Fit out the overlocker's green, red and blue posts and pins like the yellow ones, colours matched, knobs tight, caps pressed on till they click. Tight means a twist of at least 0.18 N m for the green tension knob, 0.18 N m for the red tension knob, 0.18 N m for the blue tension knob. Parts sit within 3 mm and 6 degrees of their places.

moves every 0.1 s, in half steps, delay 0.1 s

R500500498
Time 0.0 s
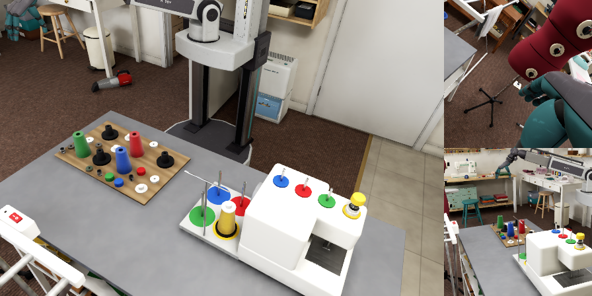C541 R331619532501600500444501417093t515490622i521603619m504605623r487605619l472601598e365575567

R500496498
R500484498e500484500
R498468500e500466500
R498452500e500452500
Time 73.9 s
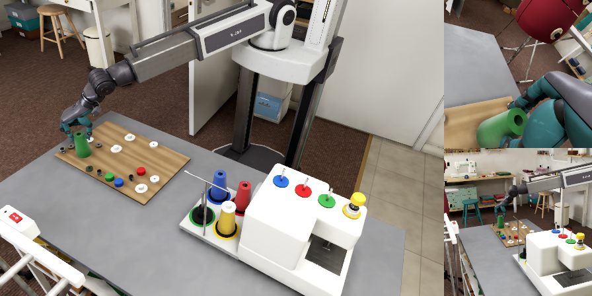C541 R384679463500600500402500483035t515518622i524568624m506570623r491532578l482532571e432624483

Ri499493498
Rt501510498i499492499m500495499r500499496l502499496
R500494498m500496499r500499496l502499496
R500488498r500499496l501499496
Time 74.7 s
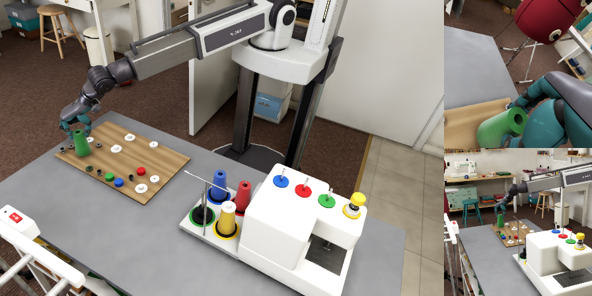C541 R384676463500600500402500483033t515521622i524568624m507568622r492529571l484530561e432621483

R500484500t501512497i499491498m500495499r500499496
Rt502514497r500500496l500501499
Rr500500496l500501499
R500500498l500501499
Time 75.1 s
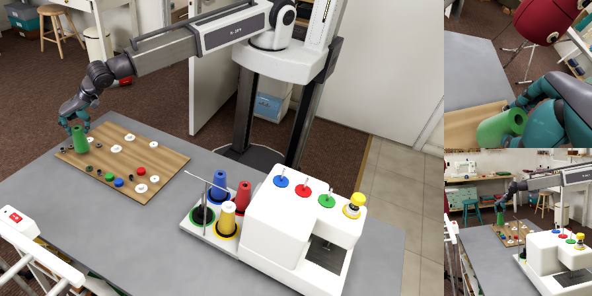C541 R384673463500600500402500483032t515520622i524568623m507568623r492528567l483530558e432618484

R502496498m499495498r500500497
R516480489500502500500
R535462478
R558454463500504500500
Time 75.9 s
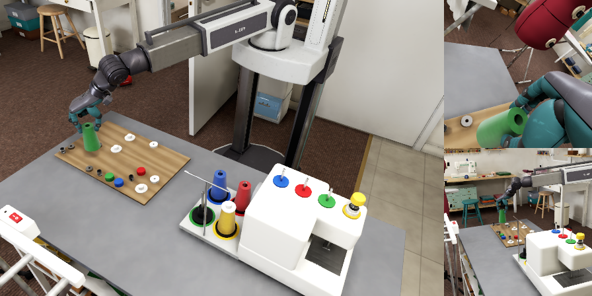C541 R403661451499600500401499486032t515520622i524568623m506567622r492528565l483531557e451607473

R593470443502504500500
R593472443500506500500
R593474443
R593474443500504498500
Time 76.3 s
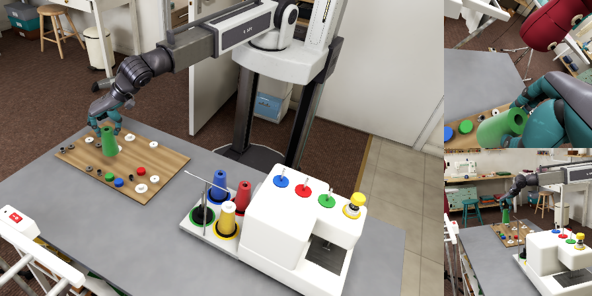C541 R423655439499600501400499490032t515520622i524568623m506567622r492528565l483531557e469602462

R591474443502504498500
R591476443502504500500
R593478443500504500500
R591478443500504498500
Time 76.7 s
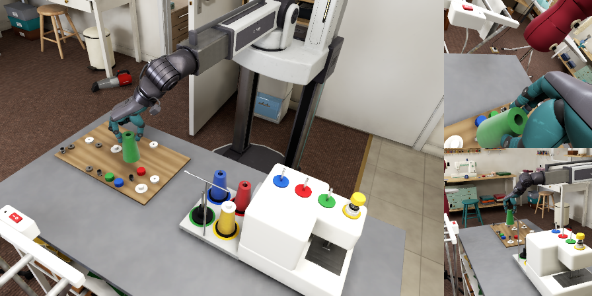C541 R443650427498600502400499493032t515520622i524568623m506567622r492528565l483531557e487598451

R589478443500504498500t500514497m500496499r500501498l501500500
R586482446502504498500
R584486448502504498500
R582486449500504500500
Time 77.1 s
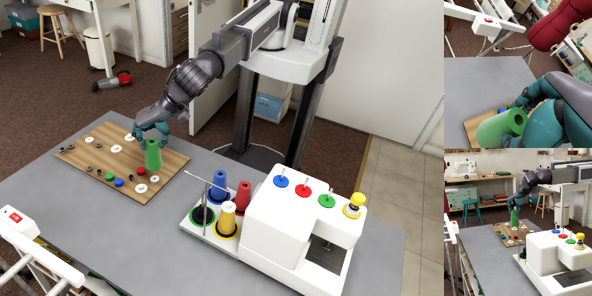C541 R460646417499600502400499496032t514520622i524568623m506568623r492529564l483531556e498595443

R580488449500504500500
R576494450
R574498450
R571504455
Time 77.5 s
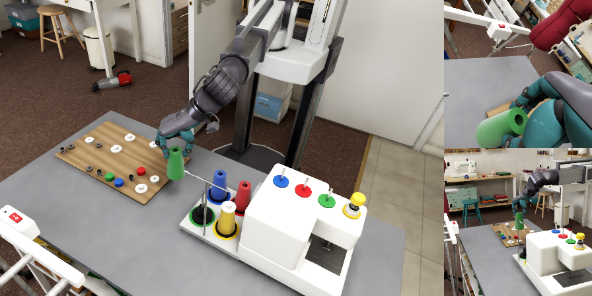C541 R479643405498600502400498499032t514521622i524568623m506568623r492529564l483531556e517593430

R567508457
R556514463
R543514470
R521510484t502514497
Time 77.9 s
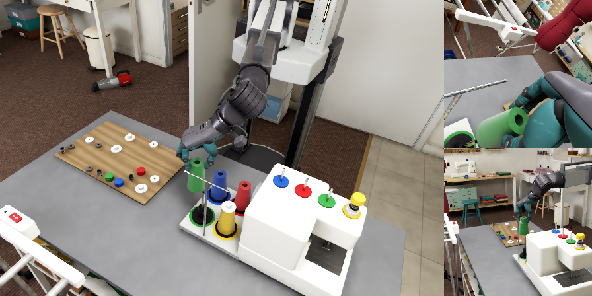C541 R493646396498600503400498499032t514521622i524568623m506568623r492529564l483531556e527595423

Rt502510498i499493499m500497499
R498500500500500498500
hold
Rl501500501
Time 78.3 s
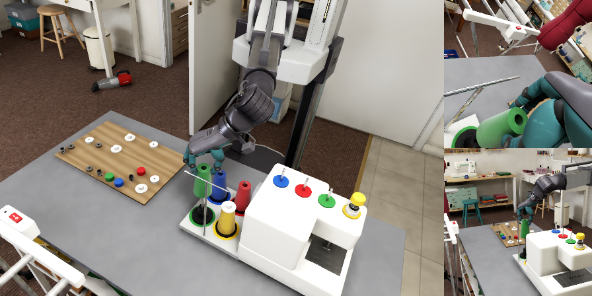C541 R495647395499600502400499499033t515520622i524568623m506568623r492529564l483531556e528596422

hold
R498502502
R498508502
R498514500
R496516501
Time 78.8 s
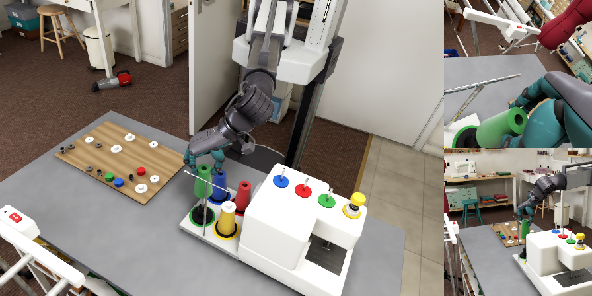C541 R495648395499600502400499499033t515520622i524568623m506568623r492529564l483531556e528596422

R498520500
R498530500
R498540500
R498548500
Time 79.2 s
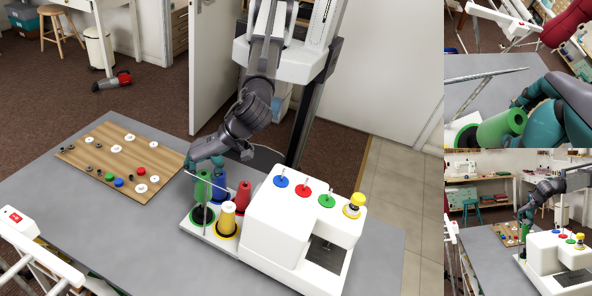C541 R495653395499600502400499499033t515520622i524568623m506568623r492529564l483531556e528600422

R498552500
R498552500
R498552500l500500501
R498550500t501512498i499492499m500496499
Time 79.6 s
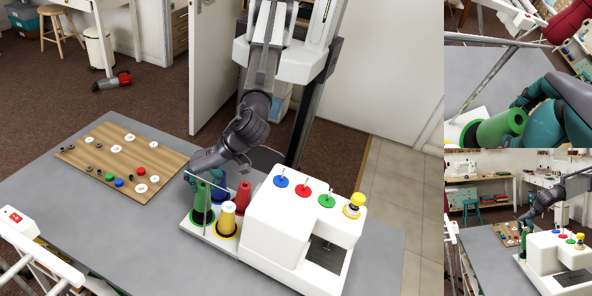C541 R495666395499600502400499499033t515520622i524568623m506568623r492529564l483531556e528612422

R498544498t501510498m500497499
R498532500t501512498m500496499
R498520500t501510498m500497499
Rt502511498
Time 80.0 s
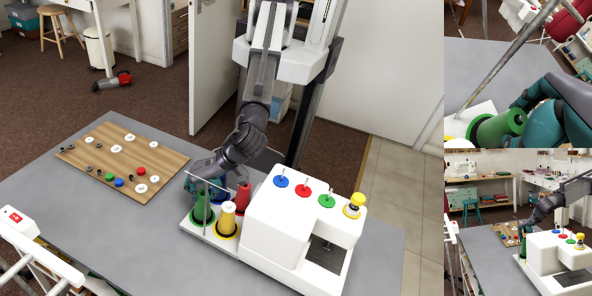C541 R495673395499600502400499499032t514520622i524567623m506568623r492529564l483531557e528618422

Ri499494498
Rt502513497i499493498m500497499
Rt502511497
hold
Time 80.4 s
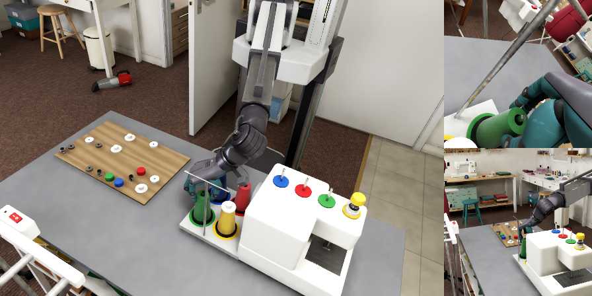C541 R495673395499600502400499499032t515521622i524568623m506568623r492529564l483531557e528618422

R498500500t501510498
Rl501500501
R496500503
hold
hold
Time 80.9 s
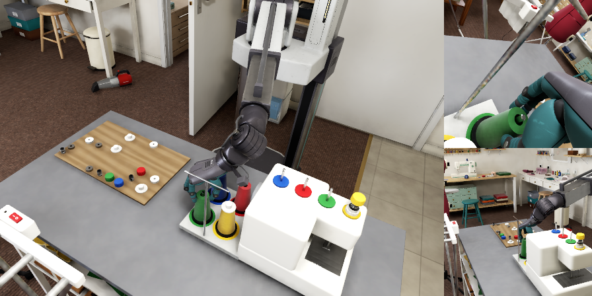C541 R495673395499600502400499499033t515520622i524568623m506568622r492529564l483531557e528618422

hold
Rt500506499i499496499m500499499r500500499
Rt501500500i500501500m500499500r500500499l499500500
Rt500499500m500501500r499500500l499500500
R498496500r499500500l501500500
R498476500t500499500i500501500m500501500r500500501l501500500
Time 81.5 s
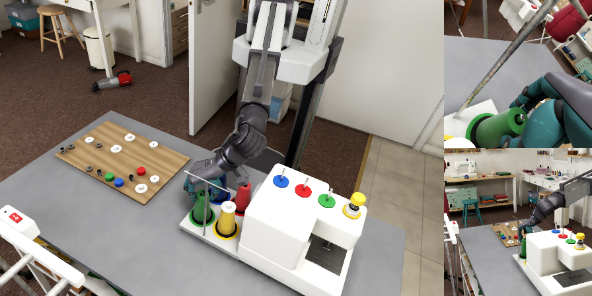C541 R495673395499600502400499499036t515518622i524569623m506569623r492529564l482531556e527618422

R498456500t500499500m500502500r501500500
R496444501500494500500t500495500i500505500m500506500r500500501l500500502
R491444506500488500500t500493500i500511500m500511500r500500503l500501505
R472462515500476500500t500495500m500510500r499499506l500500506
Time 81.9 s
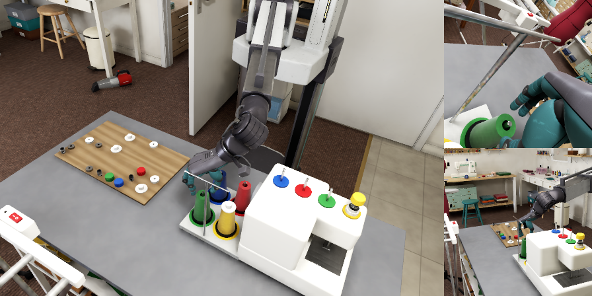C541 R494662396499600502400499495045t515514622i524575623m506575623r492529566l482531558e527609424

R456484524500468500500t500498500r499501509l500501509
R446502528500462498500t500501500l500500505
R446510528498460498500r500502505
R446516528498462500500r500501503l500501502
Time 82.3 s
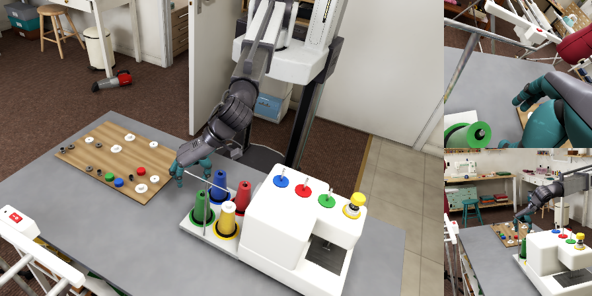C541 R485661400500600502404500472053t515513622i524581623m506581623r491530574l482531565e520608432

R446520530498462500500r500501503l500501505
R446522530498462500500
R446522528498462500500
R446522528500462500500
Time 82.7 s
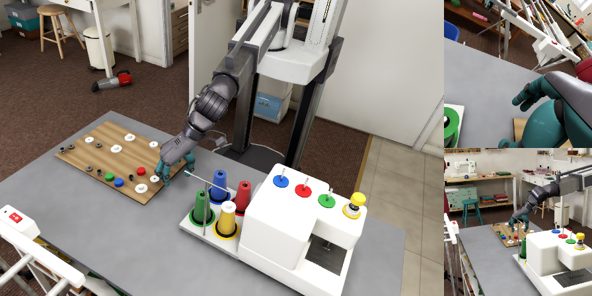C541 R473666407499600501418500443052t515514622i524581623m506581623r492531578l482532570e504612448

R448524528500462500500
R448524528500462500500
R448524528500462500500
R448526528500460500500
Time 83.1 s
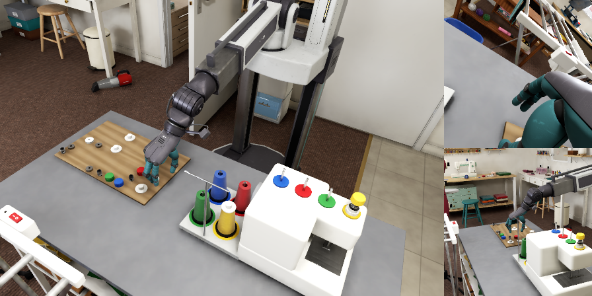C541 R463671413499600501437500423052t515514622i524581623m506581623r492531578l482532570e491616457

R450528527500460500500
R450530527498462500500
R452532527500464500500
R450538527500472500500
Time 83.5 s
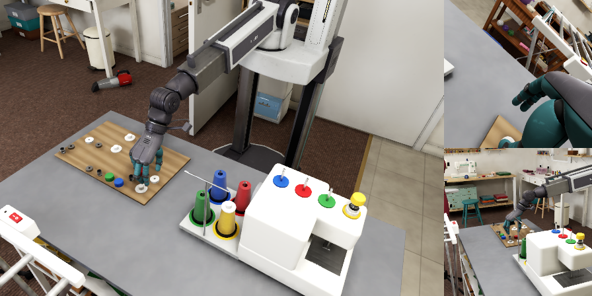C541 R453677418500600500460500408052t515514622i524581623m506581623r492531578l482532570e476621464

R450542525500482500500
R459546522500492500500
R472544515
R487526506
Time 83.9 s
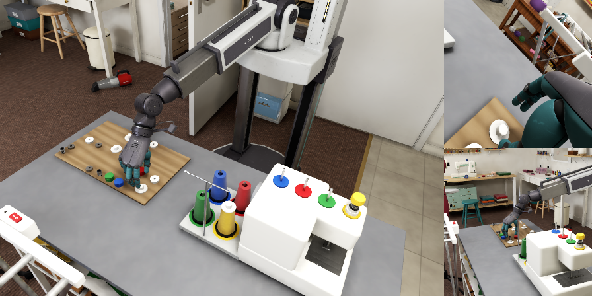C541 R445686422500600500468500405052t515514622i524581623m506581623r492531578l482532570e467628467

R496510503
hold
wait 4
R500500498
hold
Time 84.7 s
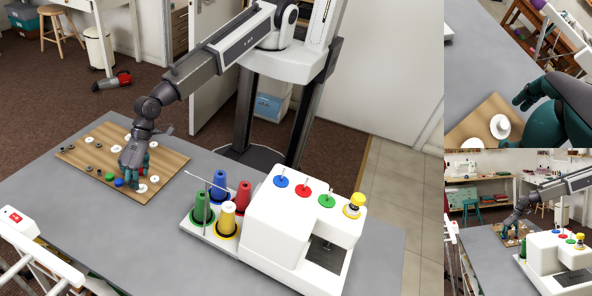C541 R444688423500600500468500405052t515514622i524581623m506581623r492531578l482532570e466630468

hold
hold
R498514500t500503500i500497500m500497500
R500528500t500507500i500494500m500493500
R500534500t500510500i500495500m500495500
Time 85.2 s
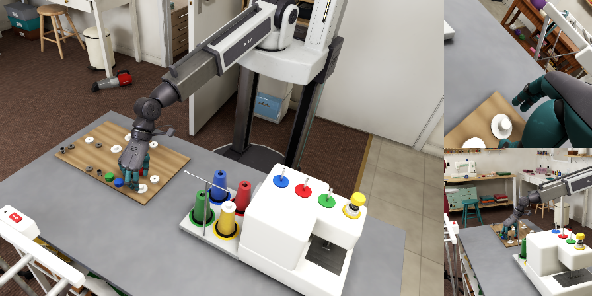C541 R444691423500600500468500405047t515516622i524578623m506578623r492531578l482532570e466633467

R500530498i500495500m500496500
R498518500i500495500m500496500
Rt500497500i499497500m500498500r500500499
Rt500499500i500498500
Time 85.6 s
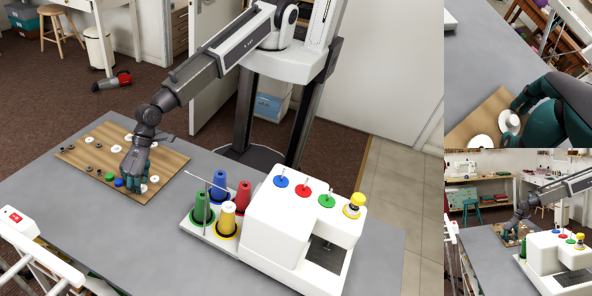C541 R444695423500600500468500405034t515523622i524572623m506573623r492531578l482532570e466636467

Ri500499500
Rt500506499i500496500m500498500r500500498l501500500
Rt500503500r499500500l500500501
Rt500505500i500494500m500496500r499500500
Rt500504500i500494500m500496500
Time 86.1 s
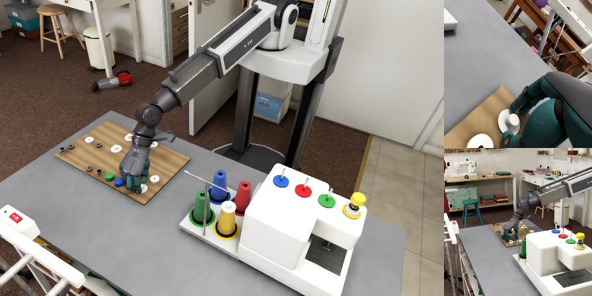C541 R444695423500600500468500405030t515525622i524568623m506571623r491531578l482532570e466636467

Rt500504500i500494499m500496500
Rt500504500i500494499m500496500r501500500
Rt500504500m500496500
Rt500504500m500496500
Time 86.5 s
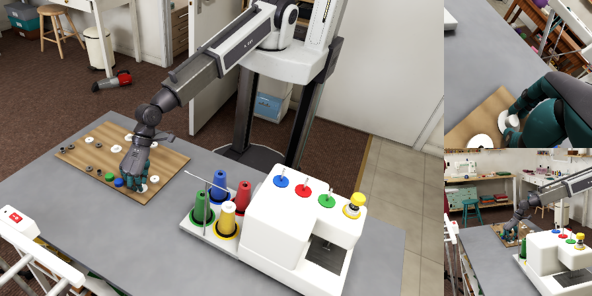C541 R444695423500600500468500405019t515530622i524561622m506566623r491531579l482532570e466636467

Rt500504500m500496500
Rt500499500i500503501m500496500
Rt500499500m500496501
Rm500496500
